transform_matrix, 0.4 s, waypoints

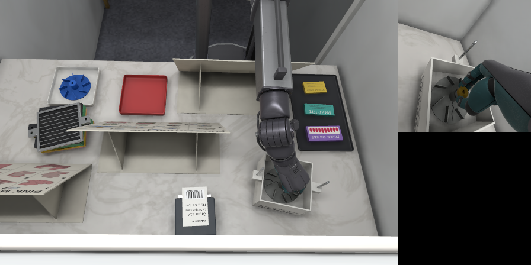R 853 27 105, 1 -1 -100, 74 67 0, 17, tips 14 31 121, 24 62 123, 6 65 123, -8 28 64, -17 31 57. Base. Camera 1032 -267 902, -40 4 -92, 3 100 3
matrix: -0.669 0.743 0.006 0.853 0.743 0.670 -0.013 0.027 -0.014 -0.004 -1.000 0.105; gripper: 0.017; thumb: 0.014 0.031 0.121; index: 0.024 0.062 0.123; middle: 0.006 0.065 0.123; ring: -0.008 0.028 0.064; little: -0.017 0.031 0.057
base: 0.000 0.000 0.000

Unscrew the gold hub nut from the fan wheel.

matrix: -0.668 0.744 0.004 0.854 0.744 0.668 -0.014 0.025 -0.013 -0.006 -1.000 0.105; gripper: 0.005; thumb: 0.014 0.030 0.121; index: 0.023 0.063 0.122; ring: -0.008 0.028 0.065; little: -0.017 0.031 0.056
